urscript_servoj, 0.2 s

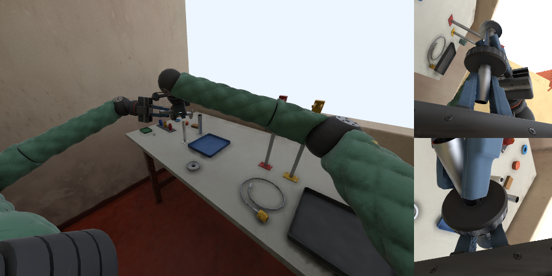R joints 96 -15 -75 88 55 -90 146, 626 488 1078, 58 33 -75, 51 57 65, 19. L joints 130 105 -113 116 158 -58 -141, 558 526 1096, 41 -91 -10, 25 0 97, 19. Torso joints 503. Camera 137 57 1290, 76 45 -47, 52 -86 0
servoj([1.6838, -0.2613, -1.3099, 1.5281, 0.9670, -1.5681, 2.5422]) # right
rq_move(211) # right
servoj([2.2641, 1.8386, -1.9726, 2.0277, 2.7589, -1.0071, -2.4670]) # left
rq_move(210) # left
set_torso([0.503])

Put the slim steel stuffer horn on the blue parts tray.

servoj([1.6837, -0.2621, -1.3091, 1.5278, 0.9679, -1.5694, 2.5426]) # right
rq_move(255) # right
rq_move(254) # left
